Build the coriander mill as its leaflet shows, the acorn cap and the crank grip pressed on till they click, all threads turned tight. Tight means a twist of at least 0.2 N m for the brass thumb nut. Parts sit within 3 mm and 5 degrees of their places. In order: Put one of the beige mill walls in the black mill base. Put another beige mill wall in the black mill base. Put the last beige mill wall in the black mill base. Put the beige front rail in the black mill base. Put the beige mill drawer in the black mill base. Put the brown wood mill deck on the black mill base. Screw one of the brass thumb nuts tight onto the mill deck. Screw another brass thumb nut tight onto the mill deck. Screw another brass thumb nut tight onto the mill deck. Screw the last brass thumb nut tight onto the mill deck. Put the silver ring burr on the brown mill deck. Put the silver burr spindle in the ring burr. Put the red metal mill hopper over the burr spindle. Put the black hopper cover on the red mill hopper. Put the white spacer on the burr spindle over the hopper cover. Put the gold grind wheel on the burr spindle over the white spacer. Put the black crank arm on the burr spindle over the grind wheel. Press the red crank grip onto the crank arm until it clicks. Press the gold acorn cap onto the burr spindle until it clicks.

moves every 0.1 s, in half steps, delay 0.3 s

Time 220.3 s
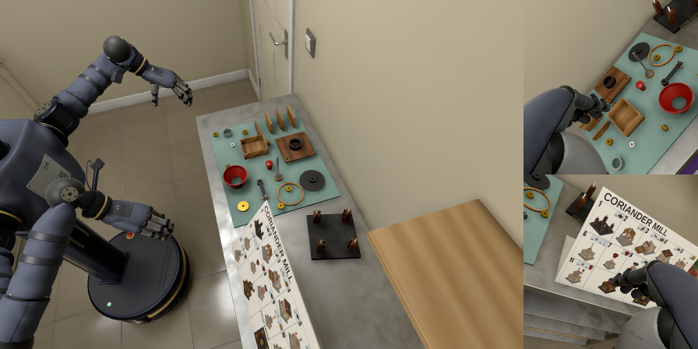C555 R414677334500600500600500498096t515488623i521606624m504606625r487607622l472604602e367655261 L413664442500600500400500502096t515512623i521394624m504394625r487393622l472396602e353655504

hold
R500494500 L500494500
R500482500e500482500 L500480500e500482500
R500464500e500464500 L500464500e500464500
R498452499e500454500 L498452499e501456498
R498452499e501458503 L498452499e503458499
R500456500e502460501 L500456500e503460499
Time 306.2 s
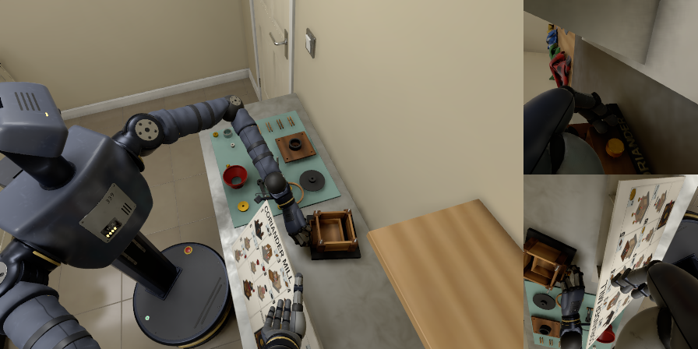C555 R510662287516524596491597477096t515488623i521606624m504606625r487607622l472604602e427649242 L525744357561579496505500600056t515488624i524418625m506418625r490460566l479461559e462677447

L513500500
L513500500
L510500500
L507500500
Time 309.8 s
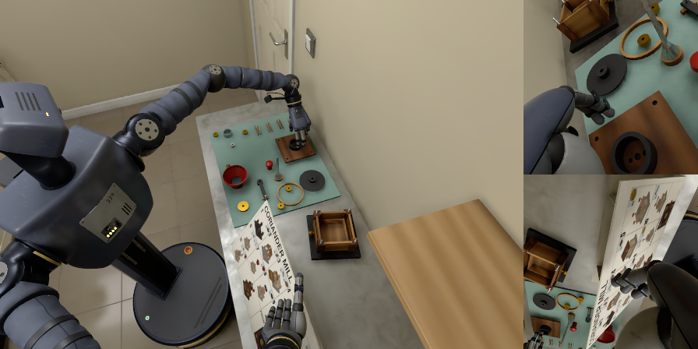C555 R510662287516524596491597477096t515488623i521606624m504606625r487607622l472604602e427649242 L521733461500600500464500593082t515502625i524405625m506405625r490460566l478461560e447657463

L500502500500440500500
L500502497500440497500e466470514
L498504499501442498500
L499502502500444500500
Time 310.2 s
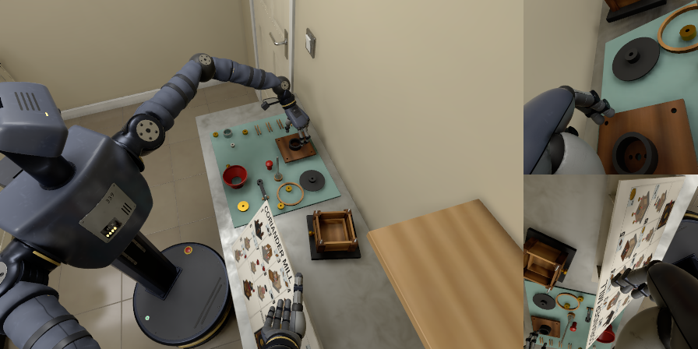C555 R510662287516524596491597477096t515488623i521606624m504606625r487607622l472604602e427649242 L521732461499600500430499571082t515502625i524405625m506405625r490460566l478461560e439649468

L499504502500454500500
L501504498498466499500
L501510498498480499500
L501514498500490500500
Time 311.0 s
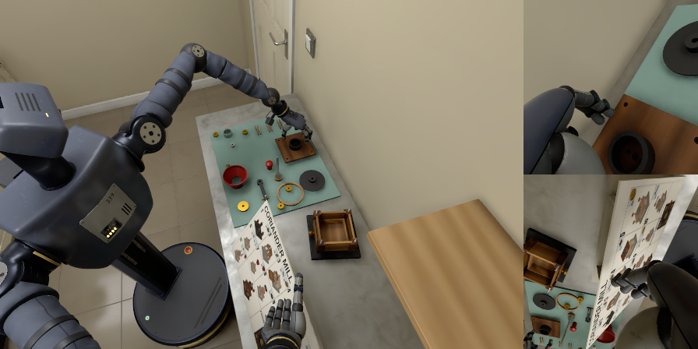C555 R510662287516524596491597477096t515488623i521606624m504606625r487607622l472604602e427650242 L521736461500600500403500523082t515502625i524405625m506405625r490460566l478461560e435640469

L498512499t500497500i500505500m500504500
L498526499503500500500t500496500m500505500
L500532500t500496500i500505500m500505500
L500530500t500496500i500505500m500505500
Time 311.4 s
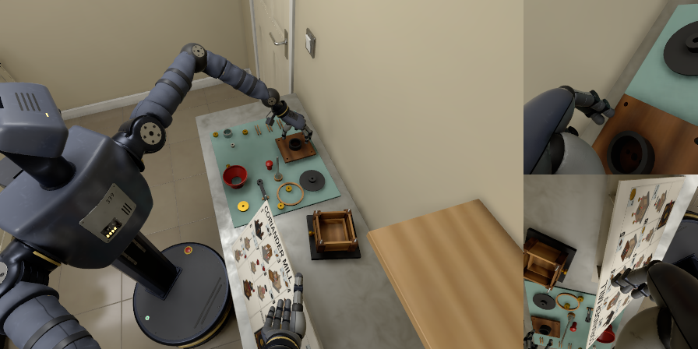C555 R510662287516524596491597477096t515488623i521606624m504606625r487607622l472604602e427650242 L521736461500600500402500522082t515502625i524405625m506405625r490460566l478461560e435640469

L498522499t500496500i500505500m500505500
L499514502t500496500i500505500m500505500
L499508502t500496500i500505500m500505500
Lt500496500i500505500m500505500
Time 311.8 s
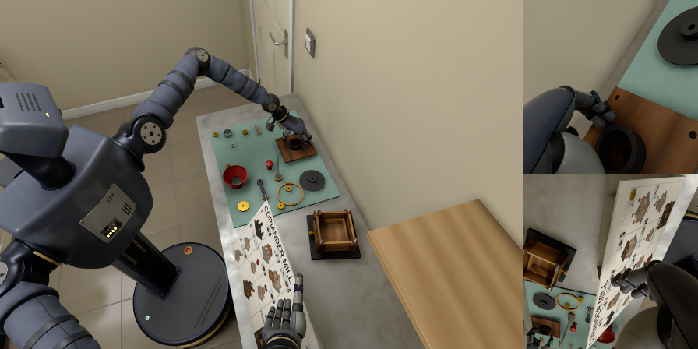C555 R510662287516524596491597477096t515488623i521606624m504606625r487607622l472604602e427650242 L521743461500600501402500522071t515497625i524412625m506411625r490460566l478461560e437643469

Lt500496500i500505500m500505500
Lt500496500i500505500m500505500
Lt500496500i500505500m500505500
Lt500496500i500505500m500505500
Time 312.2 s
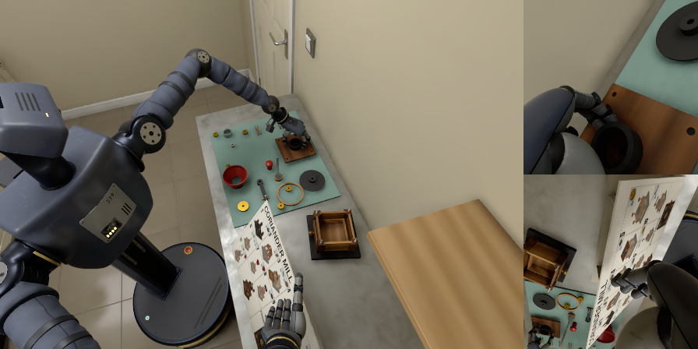C555 R510662287516524596491597477096t515488623i521606624m504606625r487607622l472604602e427650242 L521744461500600501402500522060t515492625i524418625m506417625r490460566l478461560e437645469

Lt500496500i500499500m500505500
Lt500499500i500501500m500501500
Lt501489499i500505500m500504499r500500499l501500498
Lt501478496i499512498m500510497r500500497l501500497
Lt502470494i499515498m500514496
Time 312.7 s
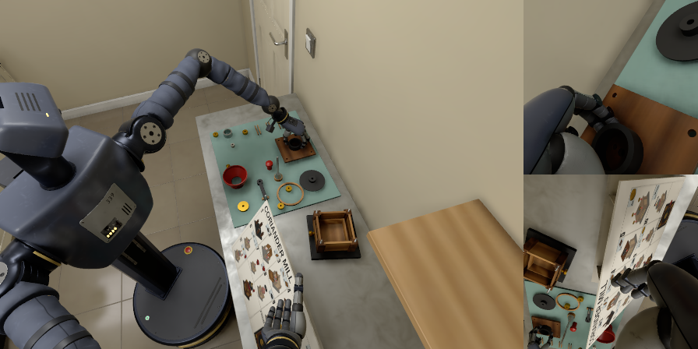C555 R510662287516524596491597477096t515488623i521606624m504606625r487607622l472604602e427650242 L521744461500600501402500522052t515489625i524421625m506423626r490460566l478461560e437645469

Lt502472494r500500497l501500497
L501496498t502470494i498516497m500516496r500500497
L501482498l501500498
L502464494i498516497r500500497l500500498
L507450468500502500500t503470493r500500497l500500498
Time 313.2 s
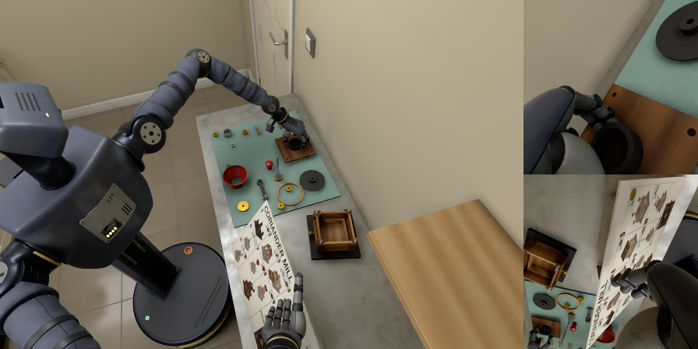C555 R510662287516524596491597477096t515488623i521606624m504606625r487607622l472604602e427650242 L521744461500600501402500522048t515486624i524423626m506423625r490460563l479461557e437645469

L515444438500506500500
L523448412500508500500r500499497l500499498
L528454395500508500500
L531460388499508502500
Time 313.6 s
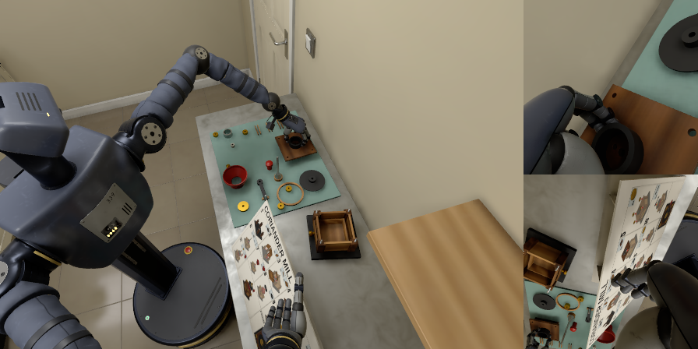C555 R510662287516524596491597477096t515488623i521606624m504606625r487607622l472604602e428650242 L522738458500600501403500523048t515487624i524424625m506424625r491460560l479461554e436641469

L531460388498508499500
L531462388498508499500r499499499l500499499
L531466388500508500500
L532470386500508500500
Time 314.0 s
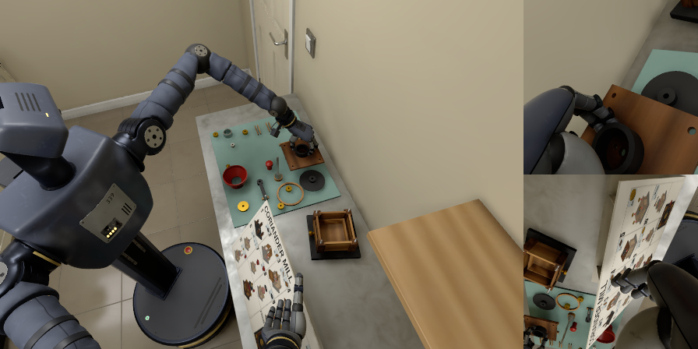C555 R510662287516524596491597477096t515488623i521606624m504606625r487607622l472604602e427650242 L528728436499600501404499529048t516486624i524423626m506424625r491459557l479460552e439641467

L531472385498510499500e549594459
L531474385498510499500r500498499l500499499e557582446
L529476384501510498500e564570433
L530478382500508500500
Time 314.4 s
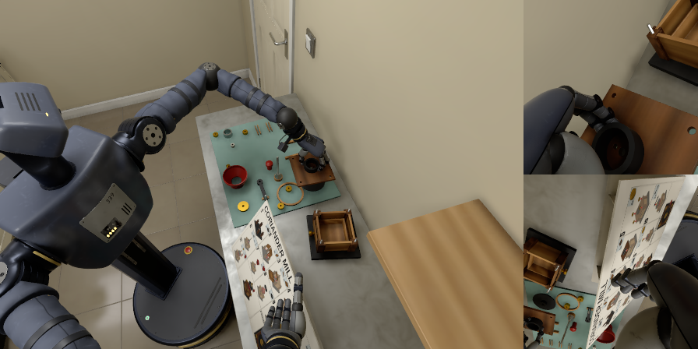C555 R510662287516524596491597477096t515488623i521606624m504606625r487607622l472604602e427650242 L535721412500600501406499534048t516486624i524423626m506424625r490458556l478459551e446659464

L530480382500508500500
L529484384500510500500
L528492388498510499500
L524500407500508497500
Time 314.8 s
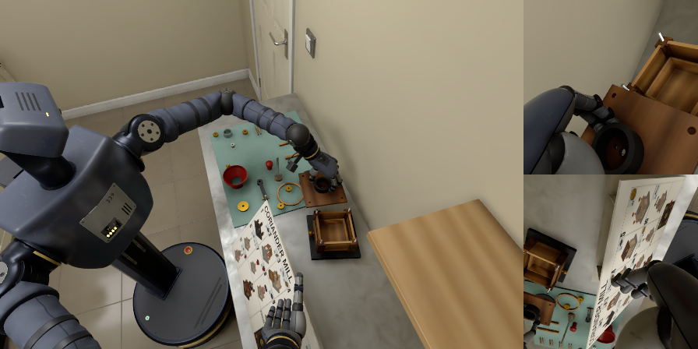C555 R510662287516524596491597477096t515488623i521606624m504606625r487607622l472604602e427650242 L542716386500600500409499541048t516486624i524423626m506424625r490457556l478458551e460675449

L518510431
L509518462500502500500
L502522484
L500514497t501470494
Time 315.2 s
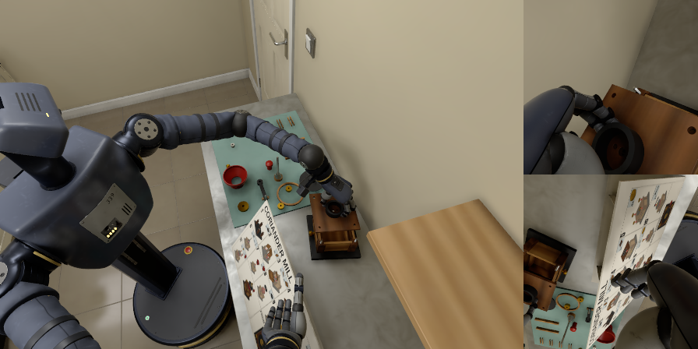C555 R510662287516524596491597477096t515488623i521606624m504606625r487607622l472604602e427650242 L548715362500600500412499547048t516486624i524423626m506424625r490457556l478458550e472682430

hold
L499498502
hold
hold
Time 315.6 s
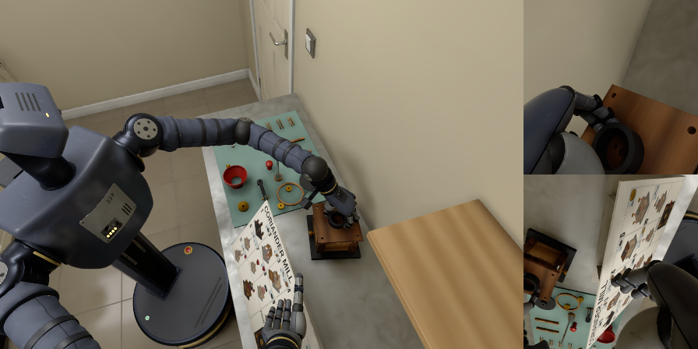C555 R510662287516524596491597477096t515488623i521606624m504606625r487607622l472604602e427650242 L549719357499600501412499548048t516486624i524423626m506424625r490457556l478458550e473684425

L500502500500502500500
L500506500501504498500
L500510500
L500510500498502499500
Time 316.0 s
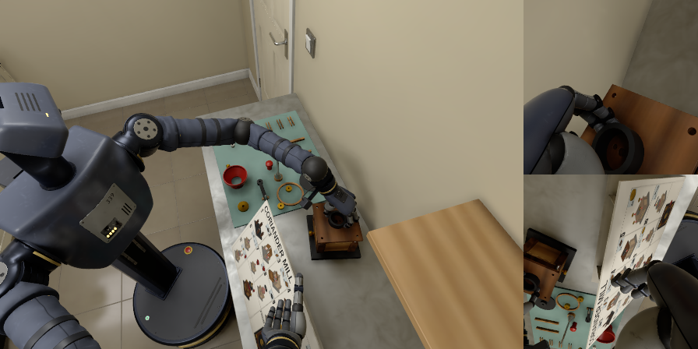C555 R510662287516524596491597477096t515488623i521606624m504606625r487607622l472604602e427650242 L549719357500600500412499548048t515487625i524424626m506424625r490457556l478458550e473684426

L500510500
L499508502500500500500
L498508499
L498510499
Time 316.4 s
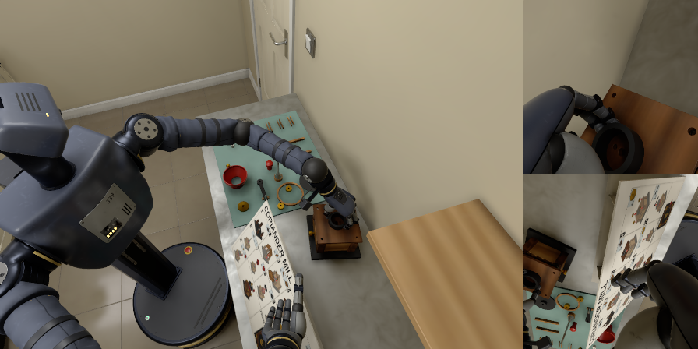C555 R510662287516524596491597477096t515488623i521606624m504606625r487607622l472604602e427650242 L550722357500600500413500550048t515487625i524424626m506424625r490457556l478458550e473685426

L500508500
L499508502
L499510502
L500510500
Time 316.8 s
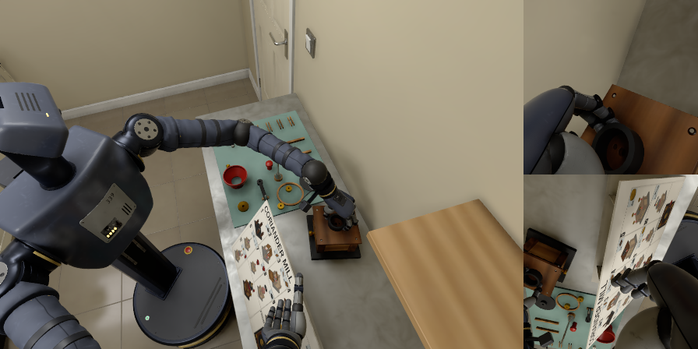C555 R510662287516524596491597477096t515488623i521606624m504606625r487607622l472604602e427650242 L550724357500600500413500550048t515487625i524424626m506424625r490457556l478458550e472686426

L500508500
L498508499
hold
L497500500
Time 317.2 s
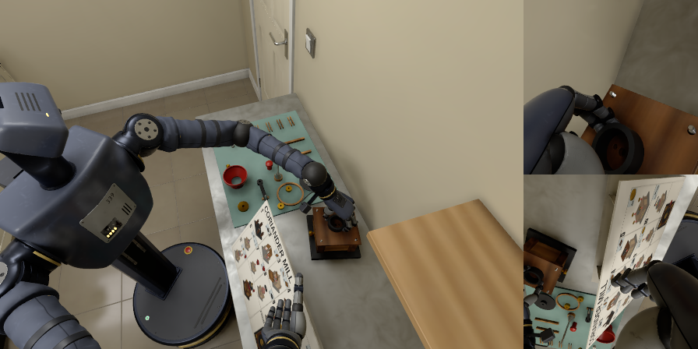C555 R510662287516524596491597477096t515488623i521606624m504606625r487607622l472604602e427650242 L550727357500600500413500550048t515487625i524424626m506424625r490457556l478458550e472687425

hold
L500500500
hold
Lt501474495i499513498m500512497
Lt500489499i499506499m500505499
Lt500501500i500499500m500499500
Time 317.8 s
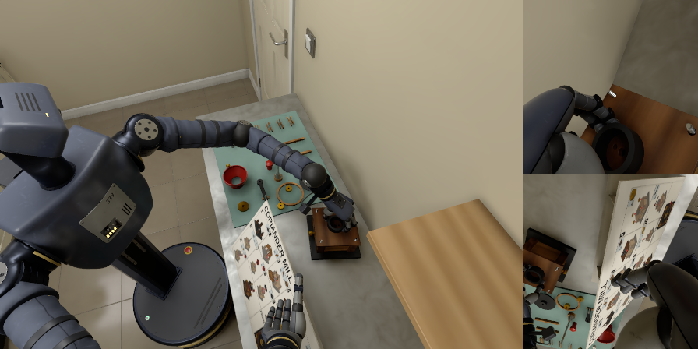C555 R510662287516524596491597477096t515488623i521606624m504606625r487607622l472604602e427650242 L550727357500600501413500550048t515487625i524424626m506424625r490457556l478458550e472687425

Lt500502500i500498500m500498500
Lt500503500i500497500m500497500
Lt500503500i500496500m500496500
Lt500503500i500495500m500495500r500502504l500502503
Lt500501500i500497500l500501503
Lt500499500r500502507l501502506
Lt500498500r500500504l501501503
L500498500r500500504
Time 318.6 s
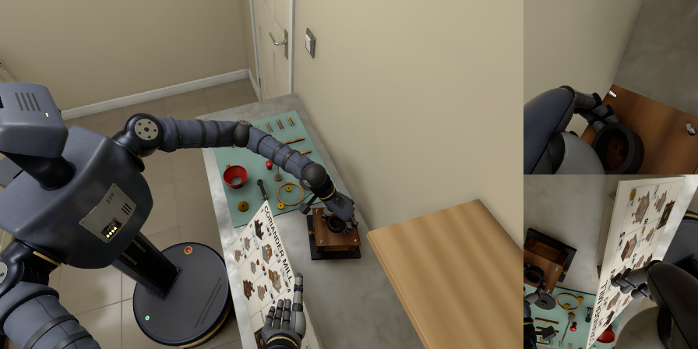C555 R510662287516524596491597477096t515488623i521606624m504606625r487607622l472604602e427650242 L550728357500600500413500550059t515492625i524418626m506418626r490458557l478459552e472687425

L499480502r500500502l500500502
L498458503t500499500r500500502
L485438519500494500500r500500502
L467430543500486500500l500500502
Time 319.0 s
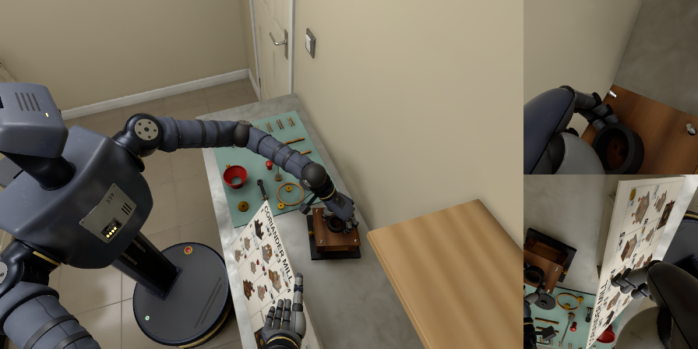C555 R510662287516524596491597477096t515488623i521606624m504606625r487607622l472604602e427650242 L550727357500600501413500550058t515490625i524417626m506417626r490459563l479460556e472687425

L447450568500478500500r500501501e470468575
L433484587499472502500r500501501
L428514596499470502500
L428534596500470503500l501501501
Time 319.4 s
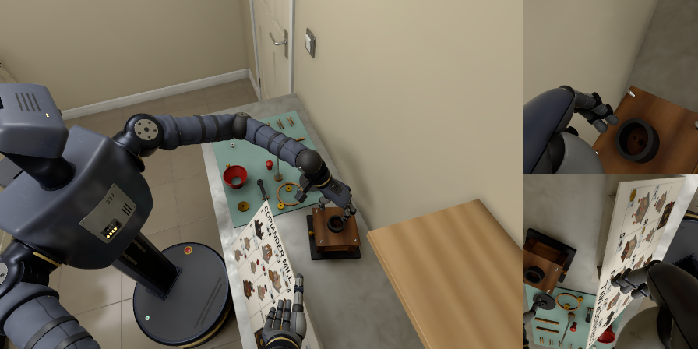C555 R510662286516524596491597477096t515488623i521606624m504606625r487607622l472604602e427650242 L545714364501600500410501543058t515490625i524417626m506417626r490459565l478460558e471683431

L430548590500470503500
L431556586500472503500
L434564583499474502500
L439570579500474500500
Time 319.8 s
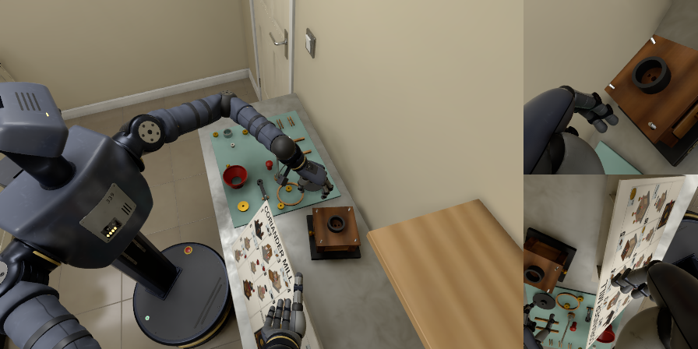C555 R510662287516524596491597477096t515488623i521606624m504606625r487607622l472604602e428650242 L529718384500600500402500522058t515490625i524417626m506417626r490460566l479461560e458676451

L451568563502478501500
L466560544500484503500
L480548525499492502500
L491536511500496500500
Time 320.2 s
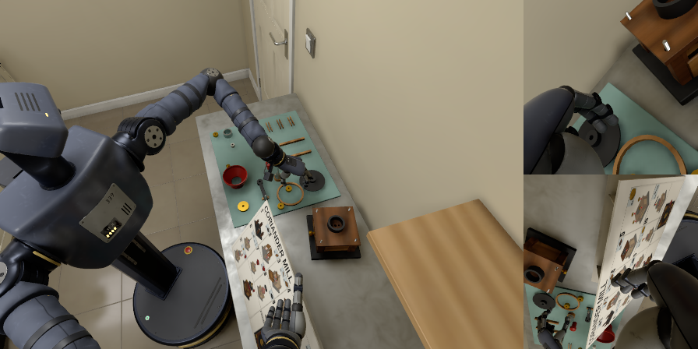C555 R510662287516524596491597477096t515488623i521606624m504606625r487607622l472604602e427650242 L516732402500600500400500502058t515490625i524417626m506417626r490460566l479461560e445661464

L496522505
hold
hold
hold
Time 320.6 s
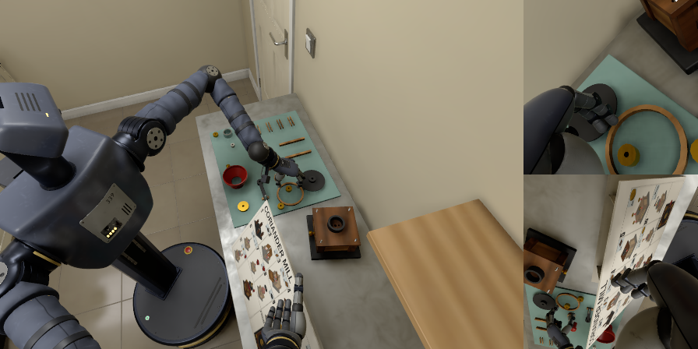C555 R510662287516524596491597477096t515488623i521606624m504606625r487607622l472604602e427650242 L512742407500600500400500496058t515490625i524417626m506417626r490460566l479461560e444659465

L500508497t500496500i500505500m500505500
L500520497
L498526499502500501500t500496500i500505500m500505500
L500524500t500496500i500505500m500506500
L500518500t500496500i500506500m500506500
